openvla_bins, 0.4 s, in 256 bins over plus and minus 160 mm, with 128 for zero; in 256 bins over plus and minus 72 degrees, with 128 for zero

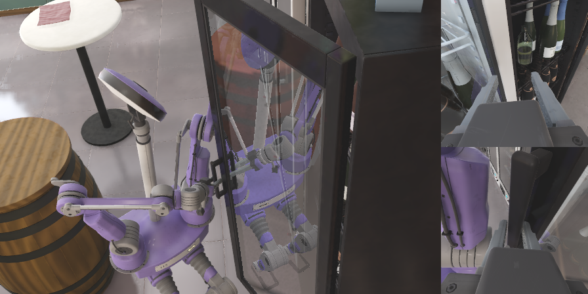R -19 134 2058, 37 -22 90, 92 19 -33, 24. L 204 -308 1906, 77 60 -24, -62 59 -52, 56. Camera 2464, -11 -72 -69

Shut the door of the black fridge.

190 97 151 130 139 138 5 128 128 128 128 128 128 178
